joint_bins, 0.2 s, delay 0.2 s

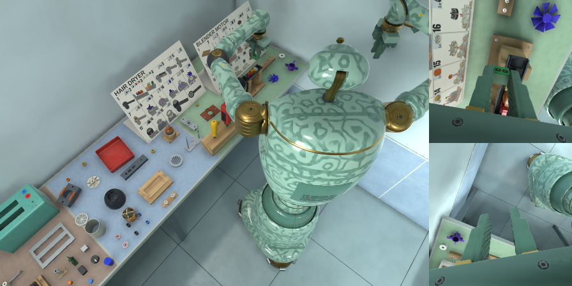R joints 133 59 -94 113 -113 135 -82, 399 -278 1162, 0 0 -100, -100 1 0, 25. L joints 96 26 -83 71 124 -116 42, 595 174 975, 0 0 -100, -65 -76 0, 19. Torso joints 295. Base. Camera -517 327 2029, 50 4 -86, 1 -100 -4

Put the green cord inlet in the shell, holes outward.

128 128 128 128 128 128 128 58 122 127 127 131 121 134 129 35 128 128 128 128
